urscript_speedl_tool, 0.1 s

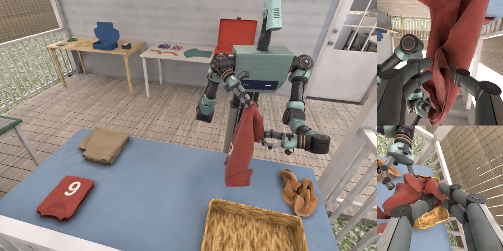R 261 439 755, 47 46 -76, -37 -67 -64, 0, tips 0 -7 146, 12 4 147, -12 2 147. L 352 615 732, -91 20 37, -37 3 -93, 22, tips 0 20 145, 12 -20 146, -12 -20 146. Base. Camera 1761, 1 59 81, 100 -1 0

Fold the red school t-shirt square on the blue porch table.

speedl(in_tool([0.000, 0.000, 0.000, 0.00, 0.00, 0.00]), a=5) # right
rq_move(255) # right
set_thumb([0.000, 0.000, 0.000]) # right
set_index([0.000, 0.000, 0.000]) # right
set_middle([0.000, 0.000, 0.000]) # right
speedl(in_tool([0.000, 0.000, 0.000, 0.00, 0.00, 0.00]), a=5) # left
rq_move(224) # left
set_thumb([0.000, -0.017, 0.000]) # left
set_index([0.000, 0.025, 0.000]) # left
set_middle([0.000, 0.016, 0.000]) # left
set_base([0.000, 0.000, 0.00])
